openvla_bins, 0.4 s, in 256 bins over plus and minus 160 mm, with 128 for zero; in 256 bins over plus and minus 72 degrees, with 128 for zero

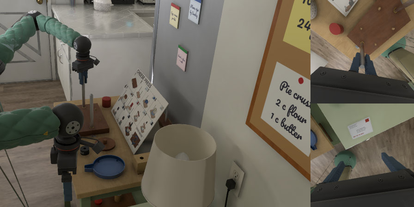R -246 223 930, -9 87 48, 17 49 -85, 110. L -389 -119 1755, -9 87 48, -59 34 -73, 15. Base. Camera 968, 9 -87 -48

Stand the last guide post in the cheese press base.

128 128 128 128 128 128 255 128 129 128 128 128 128 67 128 128 128
